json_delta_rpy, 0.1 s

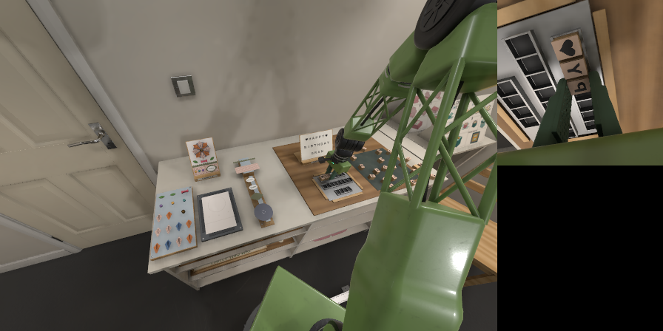R 691 168 22, 0 0 -100, 67 74 0, 23. Base. Camera 8 236 687, 59 36 -73, 52 -85 0

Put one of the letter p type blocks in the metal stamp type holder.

{"arm": {"grip": 0.32}}
